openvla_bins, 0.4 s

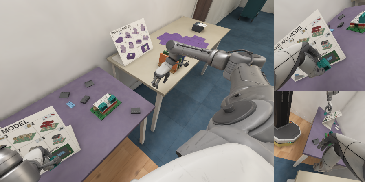R 157 -46 858, 0 66 75, -84 40 -36, 57, tips 13 14 134, 25 87 136, 7 88 135, -11 43 71. L -382 311 569, 0 66 76, 68 56 -48, 26, tips 15 -29 134, 25 -71 136, 7 -71 135, -11 -46 60. Base. Camera 779, 0 -66 -75

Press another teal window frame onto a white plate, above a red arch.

128 128 128 128 128 128 140 128 128 128 128 128 128 128 128 128 128 128 128 192 96 153 128 125 124 28 128 128 128 128 128 128 128 128 128 128 128 128 128 128 128
